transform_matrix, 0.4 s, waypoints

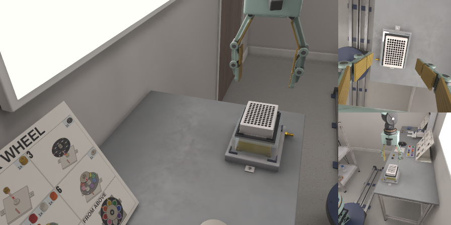R 543 393 228, 0 0 -100, 100 1 0, 120. Camera 470 1151 601, 35 -76 -54, -92 -38 -5
matrix: -0.008 1.000 -0.002 0.543 1.000 0.008 0.000 0.393 0.000 -0.002 -1.000 0.228; gripper: 0.120

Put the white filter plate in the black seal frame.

done
